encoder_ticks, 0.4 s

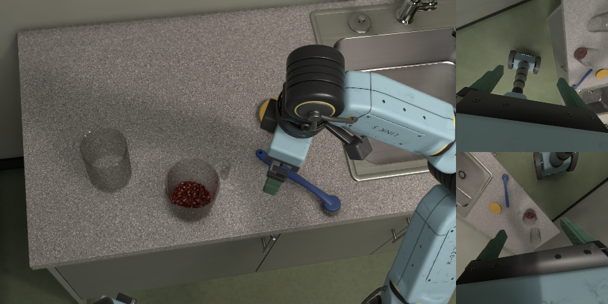R joints 1 139 28 81 -39 116 -164, 293 -386 1488, 0 0 -100, 0 100 0, 110. L joints 145 -12 -127 43 -22 105 -135, 420 -40 1430, 0 0 -100, 0 -100 0, 110. Torso joints 392. Camera 318 -11 2311, 6 -38 -92, -93 -35 9
2060,3629,2372,2970,1600,3371,186,110,3696,1915,604,2538,1799,3242,513,110,392

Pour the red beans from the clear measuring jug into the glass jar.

2066,3619,2367,2993,1598,3358,195,110,3700,1924,603,2571,1800,3220,519,110,434
